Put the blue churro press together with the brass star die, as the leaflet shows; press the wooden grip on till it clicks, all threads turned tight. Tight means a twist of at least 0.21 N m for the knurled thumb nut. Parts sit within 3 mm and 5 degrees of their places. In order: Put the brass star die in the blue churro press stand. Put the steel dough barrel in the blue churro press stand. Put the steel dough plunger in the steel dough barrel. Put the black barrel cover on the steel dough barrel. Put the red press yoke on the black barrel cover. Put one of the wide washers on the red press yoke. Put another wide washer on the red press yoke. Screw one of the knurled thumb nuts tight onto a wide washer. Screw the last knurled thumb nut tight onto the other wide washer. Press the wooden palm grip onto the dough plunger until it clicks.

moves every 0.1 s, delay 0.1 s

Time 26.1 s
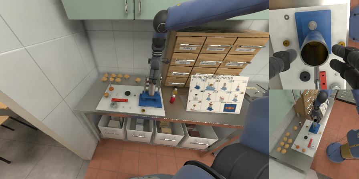C541 R538593389500600500474500403063t500457677i515542678m485542678e630481337 E486540

R482460499499500499500t500512500i500488500m500488500e484481496
R470469501498500499500t500512500i500488500e471482505
R459485503497500499500t500512500i500488500m500488500e462488515
R452500504497500499500t500501500i500499500m500499500e458495522
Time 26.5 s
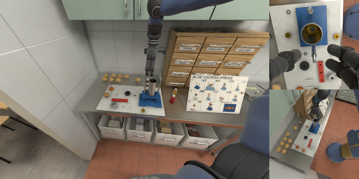C541 R526578390501600498474498403040t500468677i515531678m485531678e617470337 E486540

R453515506498500499500t500506499i500496499m500496499e459503526
R456523507498500500500t500503500i500497500m500497500e462509527
R459527507t500505500i500495500m500495500
R461529508499499500500t500504500i500496500
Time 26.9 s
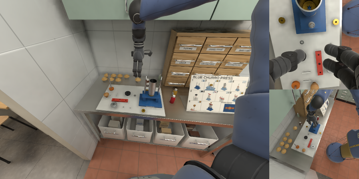C541 R508586392502600494474495403033t500472676i515527678m485528678e603471345 E486540

R462530509499499500500t500502500i500499500m500499500
R462529510499500500500t500509497i500493498m500494498
R463529512t500501500i500498500m500498500e463519521
R463529514500500501500t500504499i500497499m500497499e462519519
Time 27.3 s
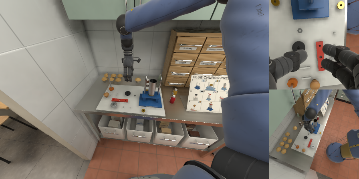C541 R490601398504600491475492403021t500479675i515522677m485523677e581480358 E486540

R463526517499500501500t500496502i500501501m500501501
R463522522499500500500m500500501
R463518528t500497501
R464512533500500500500
